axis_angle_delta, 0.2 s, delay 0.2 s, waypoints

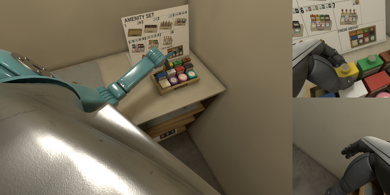R 138 -320 732, 0 0 -100, 88 -48 0, 96, tips 15 -12 123, 21 106 124, 4 106 125. L 581 300 939, 46 -38 -81, -46 -88 15, 25, tips 18 -27 124, 23 -67 126, 7 -67 126. Base. Head 40 58. Camera 86 44 1469, 40 34 -85, 65 -76 0

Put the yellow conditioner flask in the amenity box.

right position: 0.1 0.0 0.0; rotation: -0.40 -0.05 0.92 0.5; thumb: 0.0 0.0 0.0
left position: -0.5 0.2 1.9; rotation: -0.81 -0.57 0.09 0.3; gripper: 3.4; thumb: -0.1 0.6 0.0; index: 0.0 -0.7 0.0; middle: 0.0 -0.7 0.0
base: 0.0 0.0 0.0
head: -0.1 0.0
